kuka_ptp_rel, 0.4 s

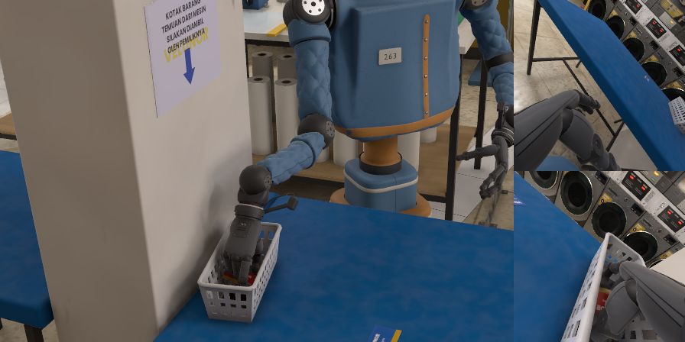R joints 36 7 54 71 -15 -59 -11, 507 -609 22, 1 -1 -100, 72 -69 1, 30, tips 19 15 108, 27 78 109, 6 45 65, -13 42 58. L joints -17 35 -21 115 64 -33 47, 312 103 41, -10 -94 -34, -90 -5 42, 96, tips 17 13 122, 29 -106 124, 6 -107 125, -18 -107 121. Torso joints 390. Camera 1845 -1043 960, -85 30 -43, 36 93 -6

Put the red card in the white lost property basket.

R: PTP_REL {A1 0.52, A2 -0.38, A3 1.31, A4 -0.92, A5 -0.56, A6 1.17, A7 -0.95}
R: GRIP(14.1)
